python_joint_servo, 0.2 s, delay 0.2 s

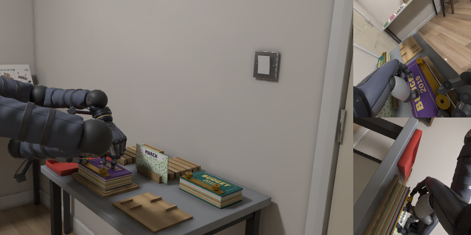R joints 75 17 -117 129 -14 -94 28, 448 8 71, 90 -28 -34, 30 95 0, 12, tips 15 29 122, 15 66 124, 7 45 63, -10 42 57, -22 41 52. L joints 73 22 -78 92 83 -59 -14, 511 -52 69, 0 -1 -100, -18 98 -1, 23, tips 15 -20 124, 15 -72 125, 6 -44 74, -10 -40 66, -21 -39 60. Torso joints 603. Base. Camera 104 -1150 482, 50 84 -21, 86 -51 4
right.servo_j([1.317, 0.305, -2.036, 2.259, -0.245, -1.636, 0.483])
right.gripper.move(0.012)
right.move_thumb(0.015, 0.029, 0.122)
right.move_index(0.015, 0.066, 0.124)
right.move_middle(0.007, 0.045, 0.063)
right.move_ring(-0.010, 0.042, 0.057)
right.move_little(-0.022, 0.041, 0.052)
left.servo_j([1.275, 0.391, -1.358, 1.608, 1.449, -1.037, -0.248])
left.gripper.move(0.023)
left.move_thumb(0.015, -0.020, 0.124)
left.move_index(0.015, -0.072, 0.125)
left.move_middle(0.006, -0.044, 0.074)
left.move_ring(-0.010, -0.040, 0.066)
left.move_little(-0.021, -0.039, 0.060)
torso.move(0.603)
base.move(0.000, 0.000, 0.000)

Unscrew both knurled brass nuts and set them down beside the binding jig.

right.servo_j([1.287, 0.261, -2.005, 2.233, -0.222, -1.718, 0.475])
right.gripper.move(0.015)
right.move_thumb(0.015, 0.023, 0.124)
right.move_index(0.015, 0.062, 0.125)
right.move_middle(0.006, 0.043, 0.074)
right.move_ring(-0.010, 0.040, 0.066)
right.move_little(-0.021, 0.039, 0.059)
left.servo_j([1.265, 0.392, -1.363, 1.602, 1.448, -1.033, -0.257])
left.gripper.move(0.026)
left.move_thumb(0.014, -0.018, 0.124)
left.move_index(0.014, -0.075, 0.126)
